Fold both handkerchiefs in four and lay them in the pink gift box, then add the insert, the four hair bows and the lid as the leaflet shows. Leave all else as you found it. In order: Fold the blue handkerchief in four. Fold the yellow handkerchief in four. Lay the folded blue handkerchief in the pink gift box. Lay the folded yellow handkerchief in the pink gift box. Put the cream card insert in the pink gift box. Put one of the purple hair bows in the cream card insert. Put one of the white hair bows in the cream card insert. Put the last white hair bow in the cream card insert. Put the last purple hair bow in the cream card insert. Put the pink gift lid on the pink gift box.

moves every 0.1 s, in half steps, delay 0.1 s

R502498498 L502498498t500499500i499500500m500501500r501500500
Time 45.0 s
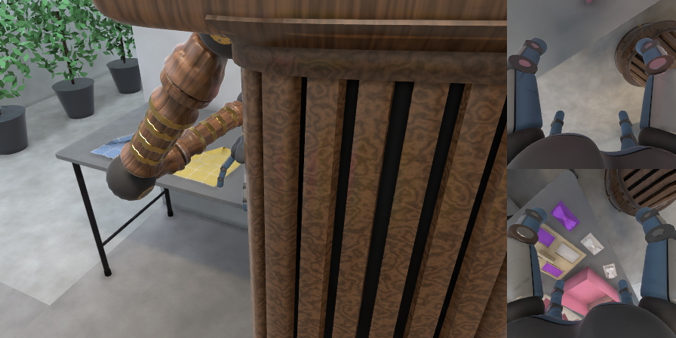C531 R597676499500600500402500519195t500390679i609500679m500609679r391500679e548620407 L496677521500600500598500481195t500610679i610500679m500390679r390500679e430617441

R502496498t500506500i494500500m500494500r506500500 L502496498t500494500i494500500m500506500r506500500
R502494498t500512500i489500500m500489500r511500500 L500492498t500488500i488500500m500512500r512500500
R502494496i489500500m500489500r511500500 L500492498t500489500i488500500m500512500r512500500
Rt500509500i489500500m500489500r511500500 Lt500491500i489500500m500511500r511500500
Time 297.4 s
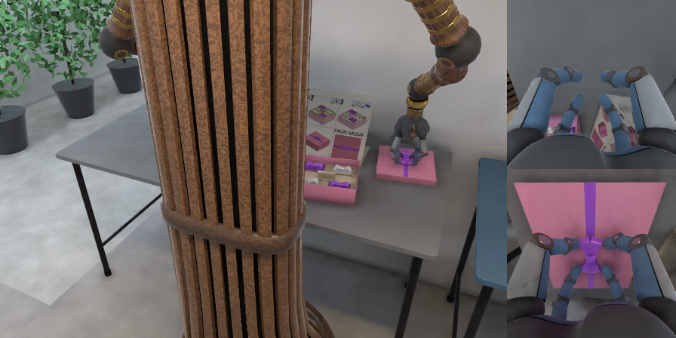C531 R647700601500600500454500589066t500458679i543500679m500543679r457500679e632570516 L472664640500600500451500587052t500536679i536500679m500464679r464500679e389575578

Rt500503500i497500500m500497500r503500500
Rt500508500i492500500m500491500r508500500
Rt500512500i488500500m500488500r512500500
Rt500512500i488500500m500488500r512500500
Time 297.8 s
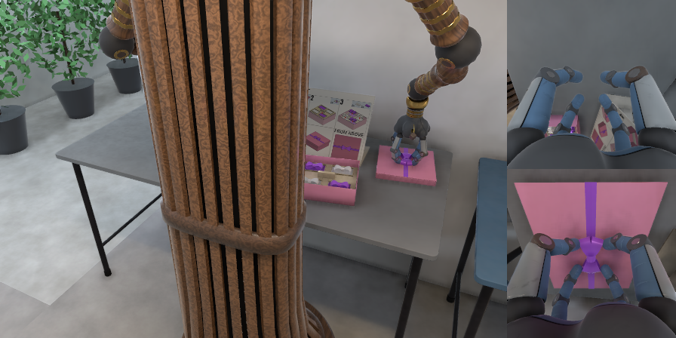C531 R647700601500600500454500589056t500462679i539500679m500538679r461500679e632570516 L472664640500600500451500587052t500536679i536500679m500464679r464500679e389575578

Rt500512500i488500500m500487500r513500500
Rt500505498i494499498m500493498r505500498
Rt500511496i485498494m500486494r512501495
Rt500516493i478498490m499479490r518501491
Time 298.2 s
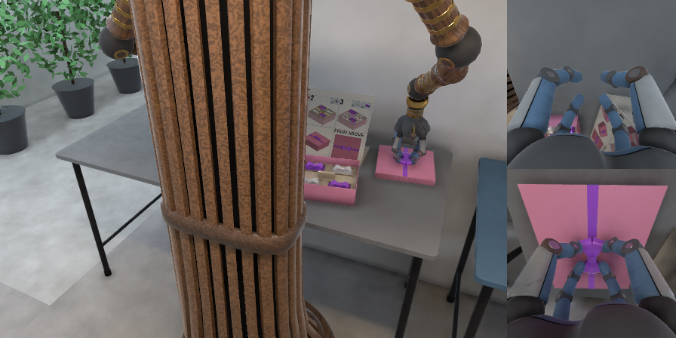C531 R647700601500600500454500589044t500468680i534502681m501531681r470499680e632570516 L472664640500600500451500587052t500536679i536500679m500464679r464500679e389575578

hold
Rm498484493
Ri480492492r513503495
hold
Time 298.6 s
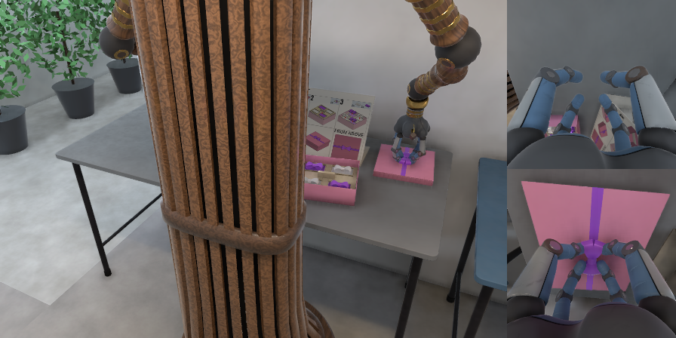C531 R647700601500600500454500589034t500472679i531506680m502526678r475497678e632570516 L472664640500600500451500587052t500536679i536500679m500464679r464500679e389575578

hold
R498486498i481490491m498487494r512504494
R498474498
R500470496
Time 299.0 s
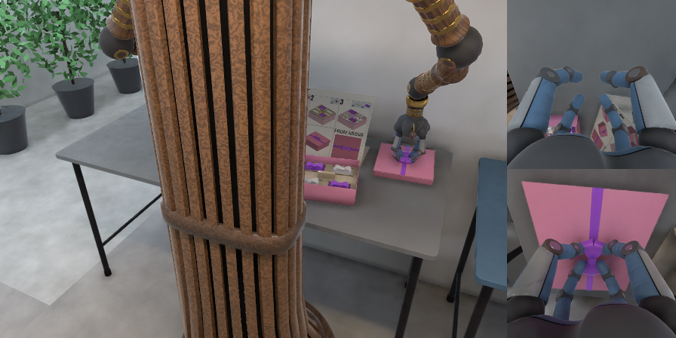C531 R647697601500600500454500589034t500472680i531505680m502526678r475498678e633569514 L472664640500600500451500587052t500536679i536500679m500464679r464500679e389575578

R500472496
R500482498i481489491r511505495
hold
hold
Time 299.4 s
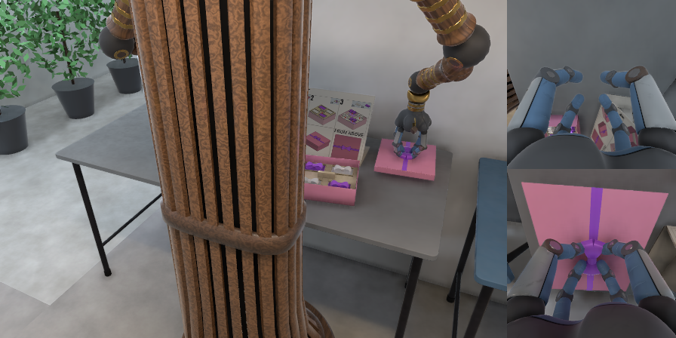C531 R647694601500600500454500589034t500471680i531505680m503526678r475498678e635568512 L472664640500600500451500587052t500536679i536500679m500464679r464500679e389575578

Ri480488491r511506495
hold
hold
R497482478500490500500
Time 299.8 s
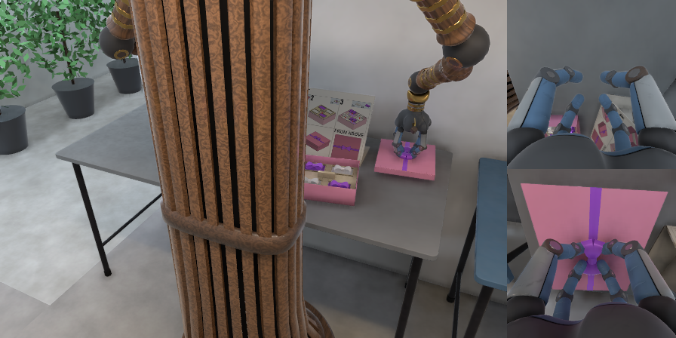C531 R647693600500600500453500588035t500471680i531505680m503526678r475498678e635568512 L472664640500600500451500587052t500536679i536500679m500464679r464500679e389575578

R496468454500480500500t501513494i480488490m496488495e531484452
R496464426500474498500e538482424
R493470402498470500500e535484406
R492472391498470500500e533480402
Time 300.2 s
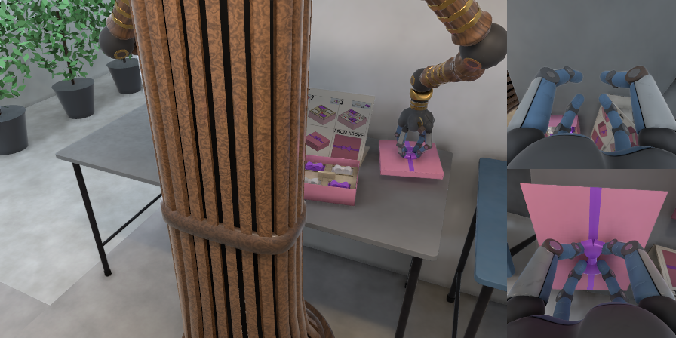C531 R646687586502600500438501579035t500471680i531505680m503526678r475498678e643565495 L472664640500600500451500587052t500536679i536500679m500464679r464500679e389575578

R490472389498468500500e529472403
R490472391498468500500e527466409
R490474391498468500500e525460413
R490474391498468500500
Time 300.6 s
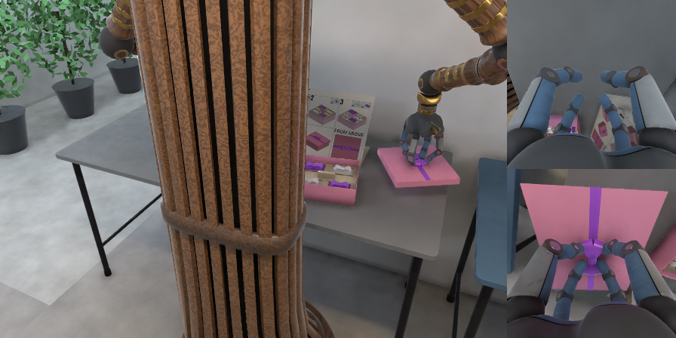C531 R644681562503600501421502562035t500471680i531505680m503526678r475498678e649558472 L472664640500600500451500587052t500536679i536500679m500464679r464500679e389575578

R489472393496468500500t501513493r510507495
R481472399496466500500
R471474410498464500500t501513493m495488494
R453478436498462500500t501513494
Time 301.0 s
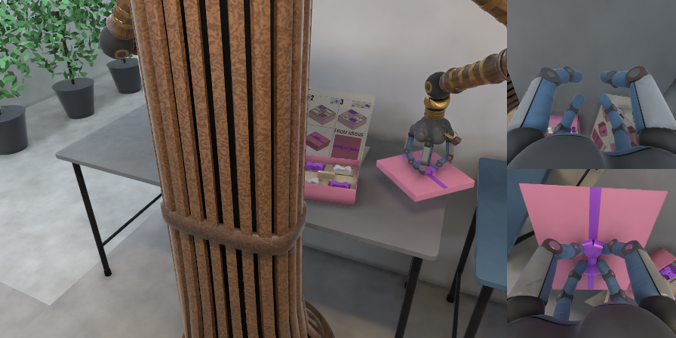C531 R639675539504600501407504536035t500472679i531505680m503526679r475499678e652547455 L472664640500600500451500587052t500536679i536500679m500464679r464500679e389575578

R436484465498462500500
R416490498496464500500
R405494523496466498500t501513494
R398498539498466498500t501513494
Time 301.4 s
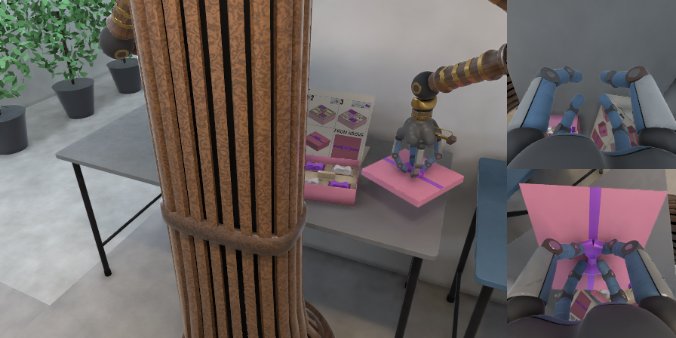C531 R623673539505600500401505512035t500472679i531505680m503526678r475498678e654545459 L472664640500600500451500587052t500536679i536500679m500464679r464500679e389575579

R398498545498468500500t501513494
R398498545498468500500t501513494e490538578
R400498545500468500500t501513494
R400498545500470500500t502513494r510507495
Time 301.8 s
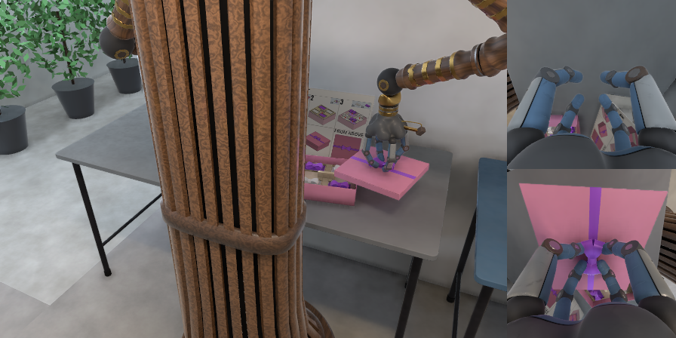C531 R598673550506600501402506483035t500472679i531505680m503526678r475498678e653553476 L472664640500600500451500587052t500536679i536500679m500464679r464500679e389575578

R402498545500470498500t502513494
R399500547500468498500t502513494m494488495
R400500545500468500500t502513494e461538588
R402498545500468500500t502513494e458536586
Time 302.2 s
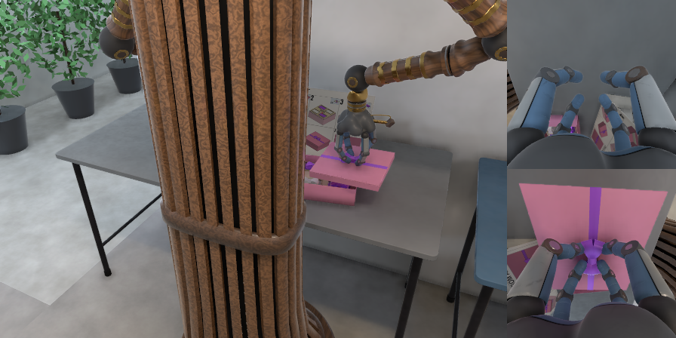C531 R578673559507600502407507463035t500472679i531505680m503526679r475499678e646561496 L472664640500600500451500587052t500536679i536500679m500464679r464500679e389575578

R406500541500470500500t502513494r509508495e454532584
R426510530502478500500t502513494
R455518518502486500500t502513494
R482514507t502513494
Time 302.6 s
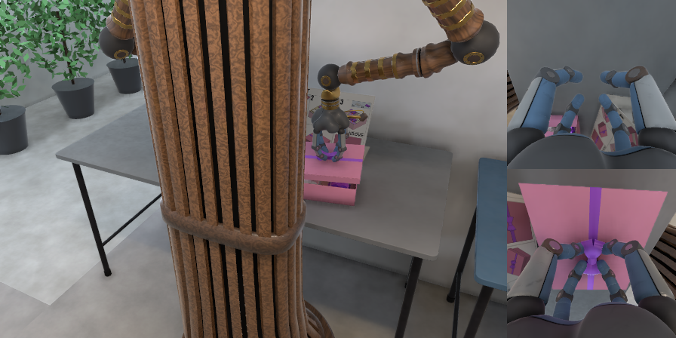C531 R562675567507600503415507447035t500472679i531505680m503526679r475499678e637566510 L471664640500600500451500587052t500536679i536500679m500464679r464500679e389575578

Rt502513494m494488494
Rt502513494r509508496
Rt502513494
Rt502513494
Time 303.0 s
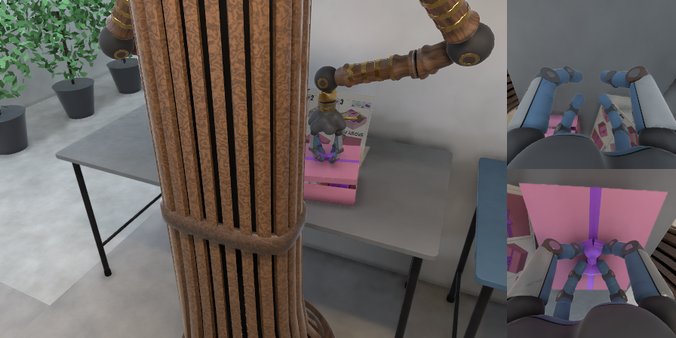C531 R562676567506600503416507447035t500472679i531505680m502526679r475499678e637567511 L472664640500600500451500587052t500536679i536500679m500464679r464500679e389575578

R500498498t502513494
R500498498500498500500t502513494
Rt502513494
Rt502513494
Rt502513494
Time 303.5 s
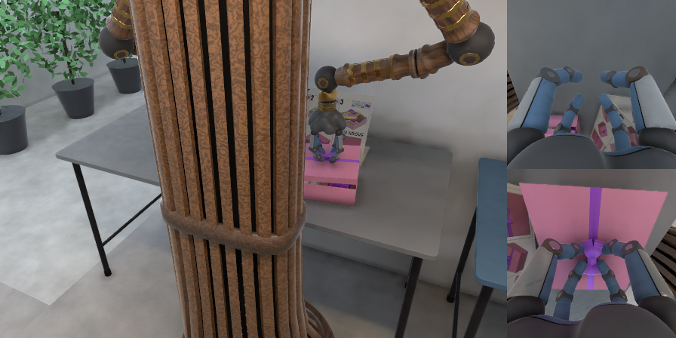C531 R562676567506600503416507446035t500472679i531505680m502526679r475499678e637567511 L472664640500600500451500587052t500536679i536500679m500464679r464500679e389575578

Rt502513494
Rt502513494
R502500496t502513494
Rt502513494
Rt502513494
Rt502513494
Rt502513494
R500504498t502513494
R500514500500502500500t502513494
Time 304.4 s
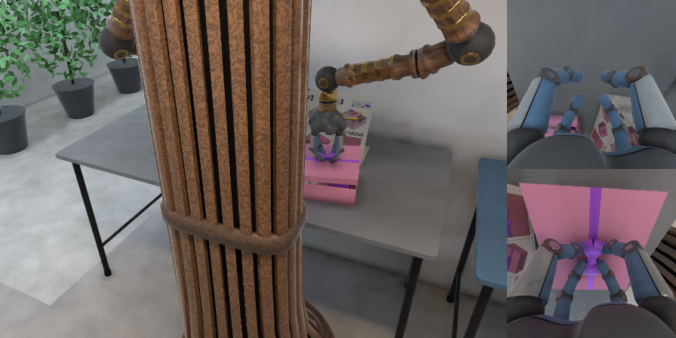C531 R562676567506600503416507446035t500472679i531505680m502526679r475499678e637567511 L472664640500600500451500587052t500536679i536500679m500464679r464500679e389575578

R500520500t502513494
R500520500498502502500t502513494
R506514502t502513494
R518506507t502513494m493488494
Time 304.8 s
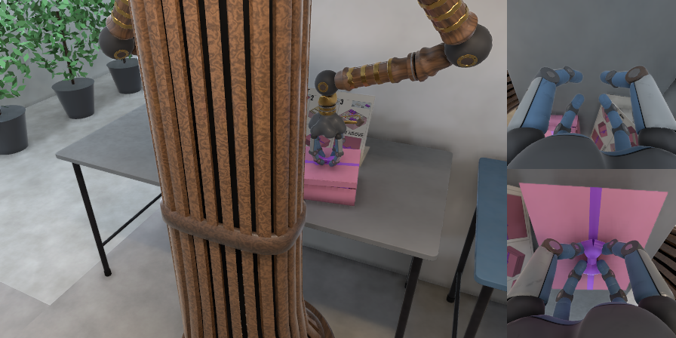C531 R562681567506600502415506447035t500472679i531505680m502526679r475499678e636568511 L471664640500600500451500587052t500536679i536500679m500464679r464500679e389575578

R522508509498500504500t502513494
R516516505495500510500t502513494
R508520500495500510500t502513494i480488490
R500518498t502513494
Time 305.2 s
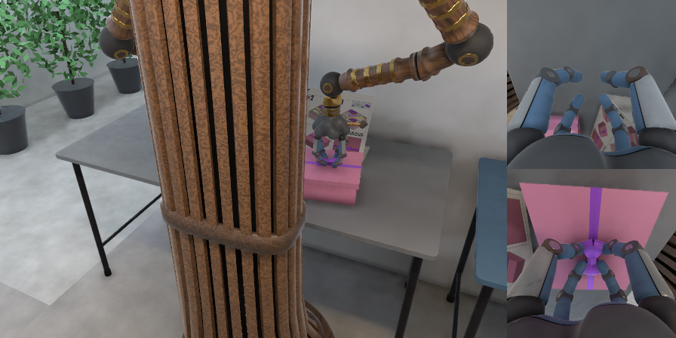C531 R565684569501600499415501447035t500472679i531505680m502526679r475499678e637567511 L472664640500600500451500587052t500536679i536500679m500464679r464500679e389575578

R496518496t502513494
R496518496t502513494
R498514496t502513494
R498508496t502513494
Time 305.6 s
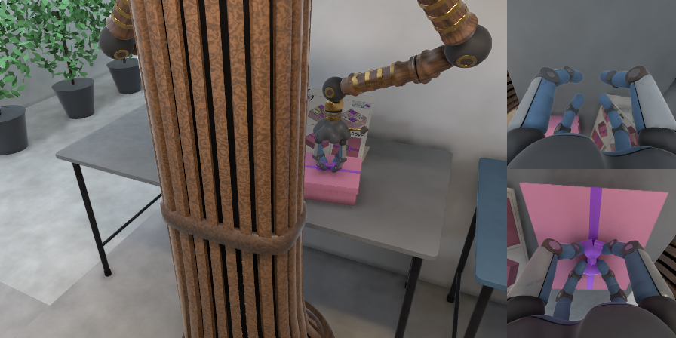C531 R565688569500600498415499447035t500472679i531505680m502526679r475498678e635569511 L471664640500600500451500587052t500536679i536500679m500464679r464500679e389575578

Rt502513494
R500504496t502513494m494489495
Rt502513494
Rt502513494
Rt502513494
Rt502513494
Rt502513494
Rt502513494
Rt502513494
R500502498t501507497i490496496m497494498r505504498
R500498498t500499500i499500500m500499500r501500500
Ri501500500m500501500r499500500
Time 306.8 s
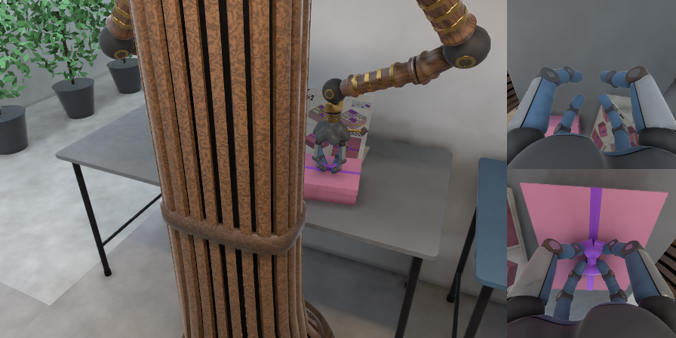C531 R565688569500600499415499447036t500471679i532506680m503526679r475498678e635568511 L471664640500600500451500587052t500536679i536500679m500464679r464500679e389575578

R498498496t500498500i501499500m499501500r498500500
Rt500498500i502499500m499502500r497501500
Rt500497500i502499500m499503500r496501500
Rt500491500i508496499m498511500r489503501
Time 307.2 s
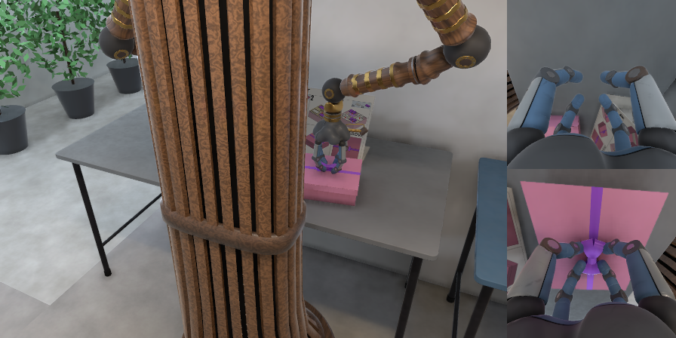C531 R564688569500600499415499447040t500469679i534506680m503528679r473497678e635569511 L472664640500600500451500587052t500536679i536500679m500464679r464500679e389575578

Rt500486499i512495498m497518499r482503500
Rt500490499i513494498m497514500r483503501
Rt500496499i506497499m499507500r492501500
Rt500501500i499499500r499500500
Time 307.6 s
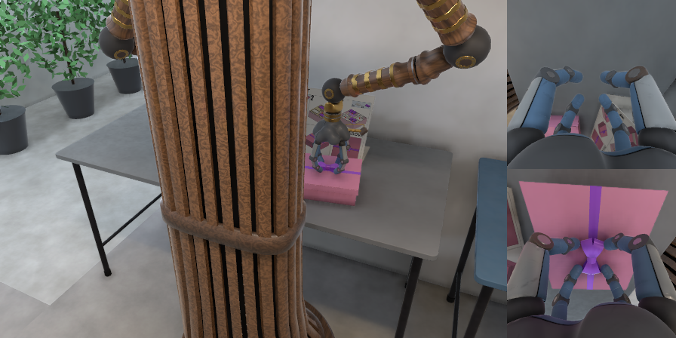C531 R564688569500600499415499447067t500457679i545500678m500543678r456500679e635569511 L471664640500600500451500587052t500536679i536500679m500464679r464500679e389575578

Rm500499500r502500500
hold
hold
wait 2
R502474498
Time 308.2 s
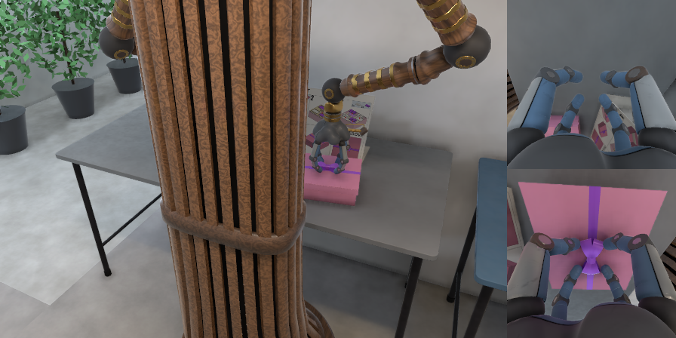C531 R564688569500600499415499447064t500458679i542500678m500542678r458500678e635569511 L472664640500600500451500587052t500536679i536500679m500464679r464500679e389575578

R500448498e516484497
R497430490e522480493
R489424475
R478428453
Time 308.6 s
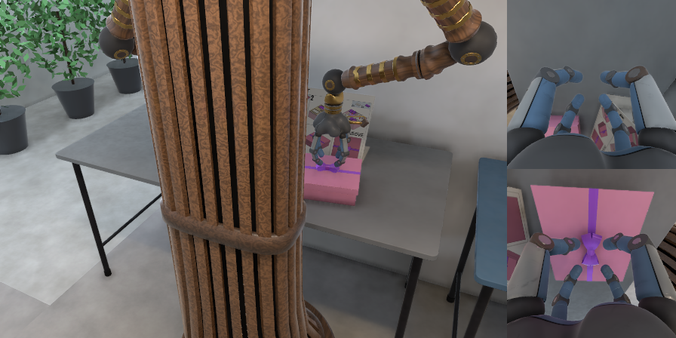C531 R564676567500600499415500447064t500458679i542500678m500542678r458500678e640564509 L472664640500600500451500587052t500536679i536500679m500464679r464500679e389575578

R471438434 L500498498
R466444426
R468446428e509496478
R473456441e505500482
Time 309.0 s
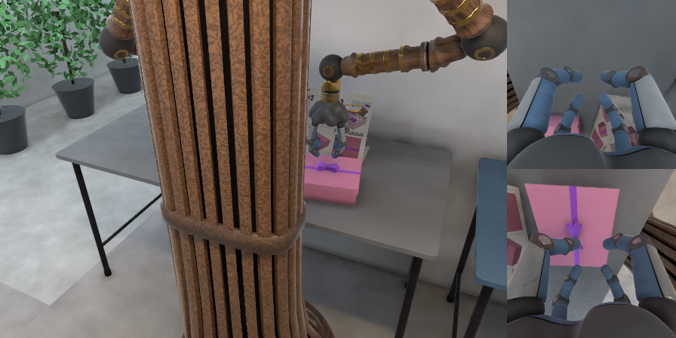C531 R557662554500600499415500447064t500458679i542500678m500542678r458500678e644562504 L472664640500600500451500587052t500536679i536500679m500464679r464500679e389575578

R480470457e501500490
R489486475
hold
R500500498
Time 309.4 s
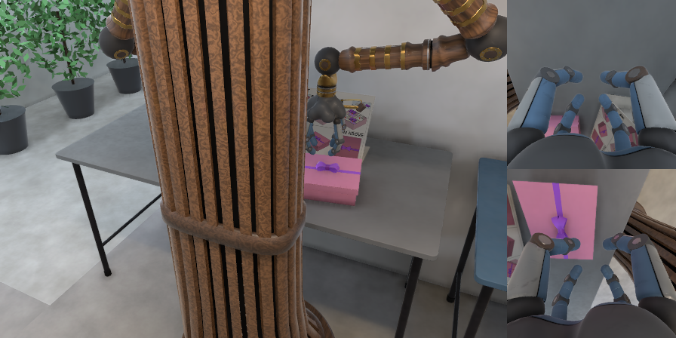C531 R554657546500600499415500447064t500458679i542500678m500542678r458500678e644562502 L472664640500600500451500587052t500536679i536500679m500464679r464500679e389575578

hold
hold
hold
hold
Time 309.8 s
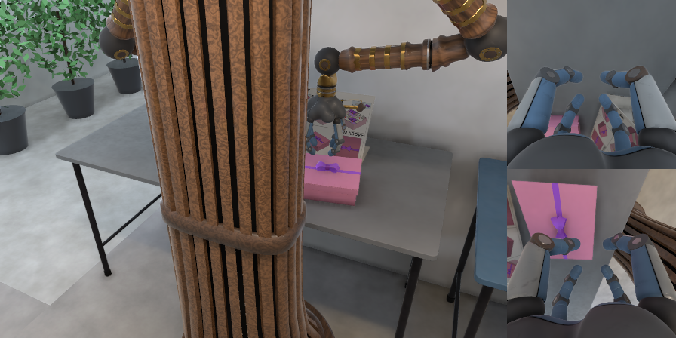C531 R554657546500600499415499447064t500458679i542500678m500542678r458500678e644562502 L472664640500600500451500587052t500536679i536500679m500464679r464500679e389575578

hold
hold
hold
hold
